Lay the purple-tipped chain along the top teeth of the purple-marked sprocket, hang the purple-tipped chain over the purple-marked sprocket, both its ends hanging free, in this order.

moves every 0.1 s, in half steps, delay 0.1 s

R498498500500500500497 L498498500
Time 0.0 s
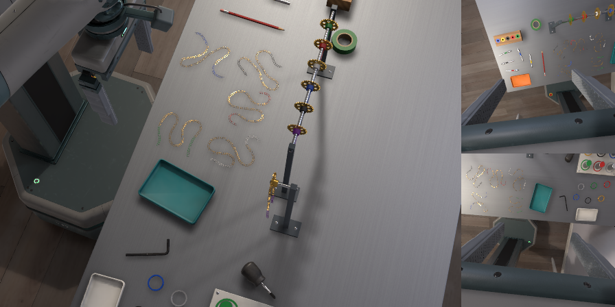C567 R454723375500600500464500407128e391670320 L529711484500600500464500407128e485659555

R504506499500500498500
R511516496497502494491
R533542490494504487500
R556568482490506477491
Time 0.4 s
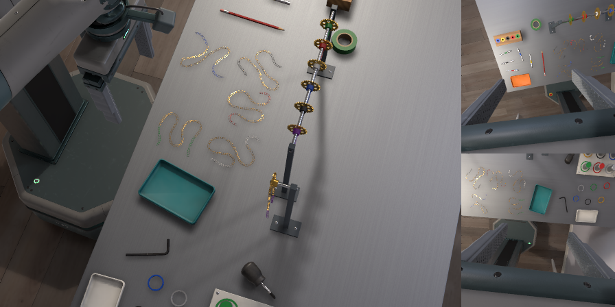C567 R456725374503600499463500407116e391671320 L529711484499600500464500407128e485659555

R573590474487506472500e520536488
R582600471486508468492e522540488
R584602470486508466500e526542489
R584602472485508464491e533548492
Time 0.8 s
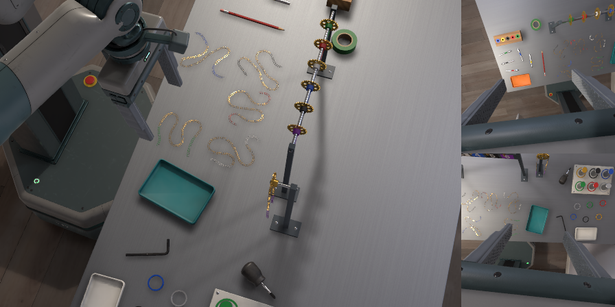C567 R467739370516598492460499409099e394675318 L529711484499600500464500407128e485659555

R584600472483506464500e537550493
R584600472483506464491e542556494
R584600472483508464500e546560496 L496498503
R584598472485508464493e549564499
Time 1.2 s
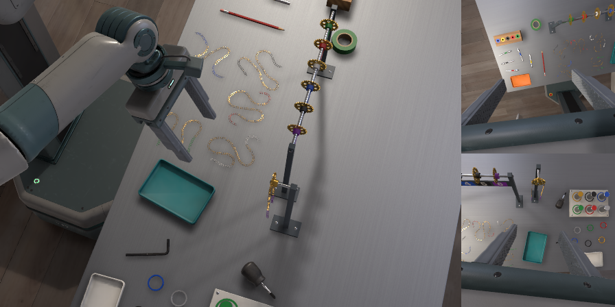C567 R482756365534592481456498410081e399683317 L529711484500600500464500407128e485659555

R580594473486508468500
R573584474486506470500
R560568481489504476500
R540548486492504481500
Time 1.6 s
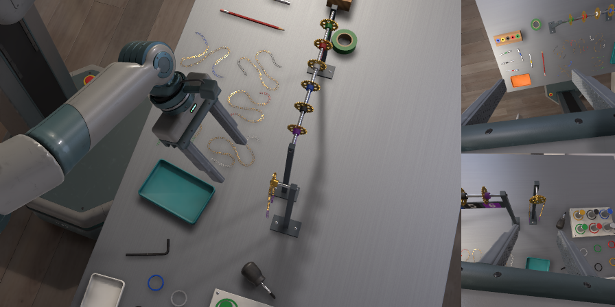C567 R495772361548583472451499413074e408693317 L529711484500600500464500407128e485659555

R523526492495502487500
R509510496497500492497 L496498501
R502502500499500496497
hold
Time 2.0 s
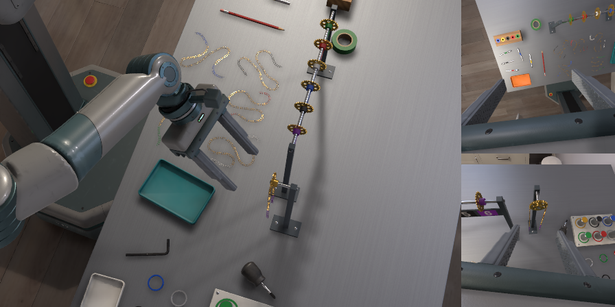C567 R500777359554579470450500413071e411699317 L529711484500600500464500407128e485659555

R498498500500500500500
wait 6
R496496501
hold
hold
hold
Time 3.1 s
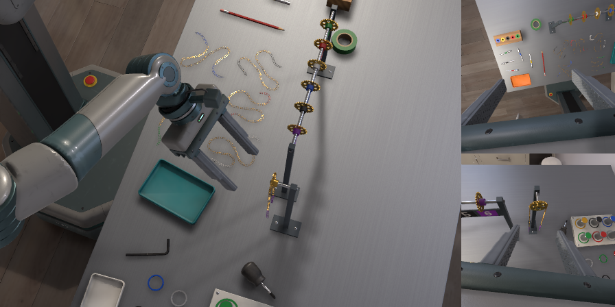C567 R500777359553579470450500413071e411699317 L529711484499600500464500407128e485659555

R502518498500500500460
R506540491500500500460
R513572483500500500470
R524592473e518554501
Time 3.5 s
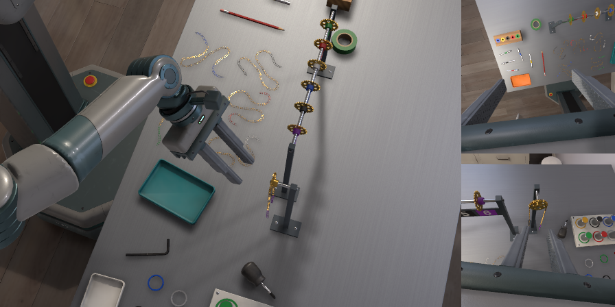C567 R500779359553579470450500413031e411701317 L529711484500600500464500407128e485659555

R533602468
R542600462
R548586463
R550570462
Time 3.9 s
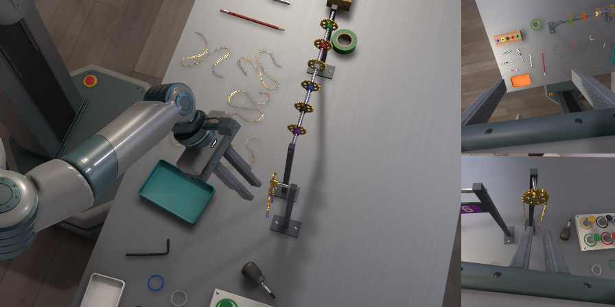C567 R505795353553579470450500413020e414710317 L529711484499600500464500407128e485659555

R543546470
R532526478
R518510488
hold
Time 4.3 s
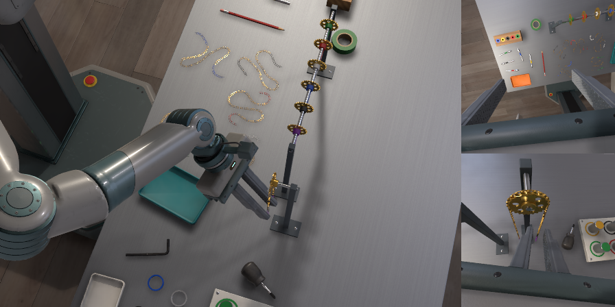C567 R513805348553579470450500413020e418716319 L529711484499600500464500407128e485659555

hold
R498498500500502498480
hold
R498498500500500500500
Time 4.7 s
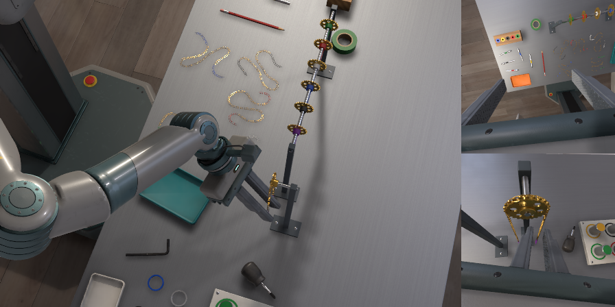C567 R514806347554579470450500413006e418717319 L529711484500600500464500407128e485659555

hold
hold
R498498500
hold
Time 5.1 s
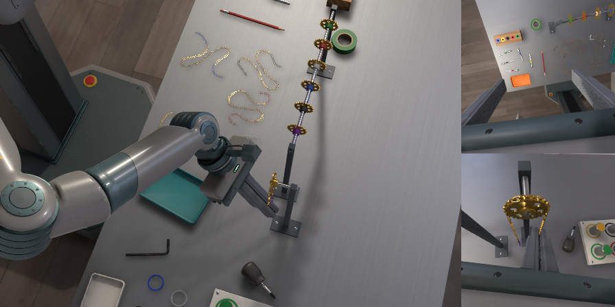C567 R514806347553579470450500413001e418717319 L529711484499600500464500407128e485659555

hold
R494496489
R489490472
R479474441502500502500e459478477
R471456418503500504500
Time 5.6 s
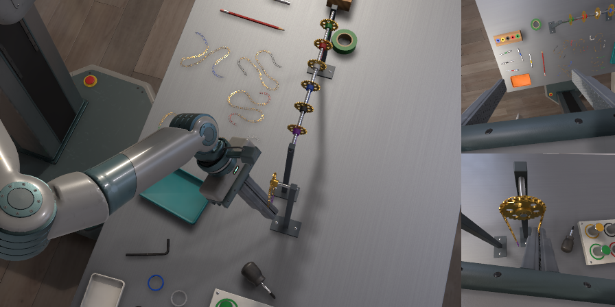C567 R514805346553579469450500413001e417717318 L529711484499600500464500407128e485659555

R467430409503500506500
R469408418503500506500
R477390441503500506500
R485378464503500506500
